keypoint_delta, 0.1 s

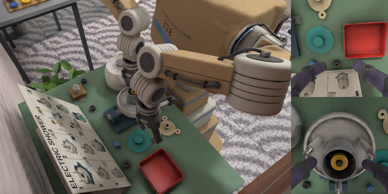R -46 698 547, 0 100 0, 55 0 -83, 68, tips 0 -43 146, 0 42 146. L 7 647 337, 0 100 0, 55 0 -83, 39, tips 0 28 146, 0 -27 147. Base. Camera 831, 0 80 60, 100 0 0

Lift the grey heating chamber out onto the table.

R501501500497501503502501495t500500500i500500500 L500500500498500504503500496t500500500i500500500
